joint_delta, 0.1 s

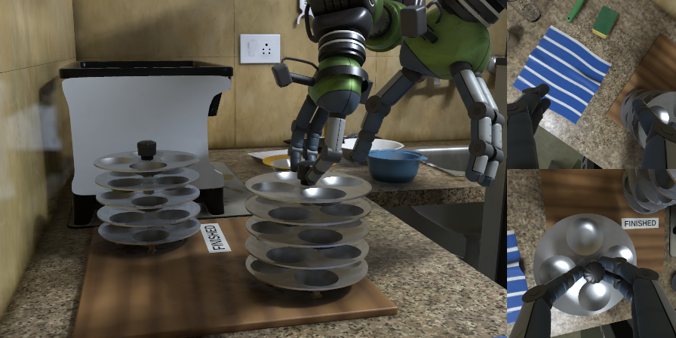R joints -48 22 77 10 -70 134, 484 188 1026, 21 -21 -95, -6 -98 20, 20, tips 0 -18 144, 12 19 145, -12 19 146. L joints 36 -5 117 43 -99 83, 453 392 1078, 31 15 -94, 42 -91 -1, 120, tips 0 69 145, 12 -68 147, -12 -68 147. Torso joints 828. Camera 769 871 1188, -28 -93 -22, -96 29 0

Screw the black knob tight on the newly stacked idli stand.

R475523458332541824485t500512496i500490497m500489496 L500500501500500501501t500500500i500500500m500500500
